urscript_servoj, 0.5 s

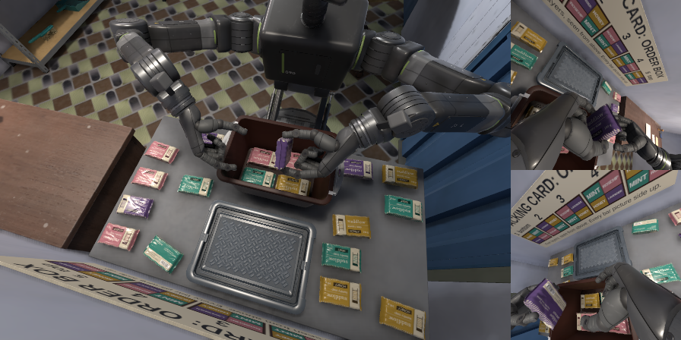R joints 128 54 -86 103 115 -59 94, 545 -92 217, -18 90 -41, 83 -9 -55, 47, tips 15 5 124, 15 89 126, 6 43 73, -10 40 65, -22 40 58. L joints 124 50 -81 111 102 -45 126, 542 21 251, -3 -99 -13, -77 -6 64, 34, tips 15 -14 124, 15 -81 125, 7 -45 62, -10 -43 56, -22 -42 51. Torso joints 103. Base. Camera 782 39 666, -40 -15 -90, -27 96 -4
servoj([2.2268, 0.9501, -1.5004, 1.8054, 2.0094, -1.0217, 1.6402]) # right
rq_move(131) # right
set_thumb([0.015, 0.005, 0.124]) # right
set_index([0.015, 0.089, 0.126]) # right
set_middle([0.006, 0.043, 0.073]) # right
set_ring([-0.010, 0.040, 0.065]) # right
set_little([-0.022, 0.040, 0.058]) # right
servoj([2.1576, 0.8716, -1.4159, 1.9325, 1.7873, -0.7890, 2.1919]) # left
rq_move(165) # left
set_thumb([0.015, -0.014, 0.124]) # left
set_index([0.015, -0.081, 0.125]) # left
set_middle([0.007, -0.045, 0.062]) # left
set_ring([-0.010, -0.043, 0.056]) # left
set_little([-0.022, -0.042, 0.051]) # left
set_torso([0.103])
set_base([0.000, 0.000, 0.0000])

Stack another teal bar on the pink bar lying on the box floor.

servoj([2.3005, 0.8564, -1.5530, 1.6527, 1.8294, -1.3382, 1.1513]) # right
rq_move(134) # right
set_thumb([0.015, 0.006, 0.124]) # right
set_middle([0.006, 0.043, 0.074]) # right
set_ring([-0.010, 0.041, 0.065]) # right
set_little([-0.021, 0.040, 0.059]) # right
servoj([2.3423, 0.7058, -1.4520, 1.7563, 1.8171, -1.2041, 1.7479]) # left
rq_move(205) # left
set_thumb([0.017, -0.041, 0.119]) # left
set_index([0.017, -0.054, 0.119]) # left
set_torso([0.104])
set_base([0.000, 0.000, -0.0003])
